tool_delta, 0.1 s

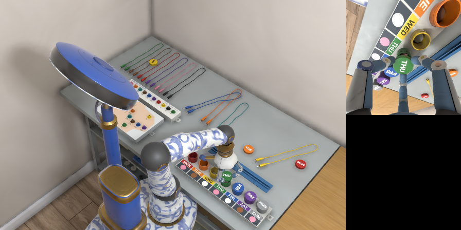R 243 1410 1001, 13 99 -2, 57 -6 82, 41, tips 0 -28 145, 24 14 145, -26 14 145. Base. Camera 1487, 1 73 69, 100 -2 0

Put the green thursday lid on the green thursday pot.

R504500511500500500485t500509496i488492495m512493495
